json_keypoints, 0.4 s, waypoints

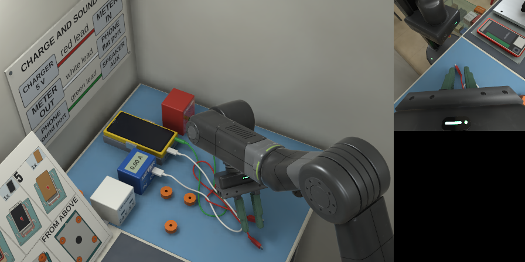R 412 -258 55, -38 53 -76, 81 59 1, 21. Camera 321 405 1089, 20 -63 -75, -95 -31 0
{"arm": {"points": [457.7, -321.7, 145.9, 395.4, -270.0, 55.0, 428.8, -245.8, 55.3]}}

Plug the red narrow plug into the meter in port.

{"arm": {"points": [455.5, -306.2, 135.2, 385.8, -264.7, 44.4, 414.9, -235.5, 44.7]}}
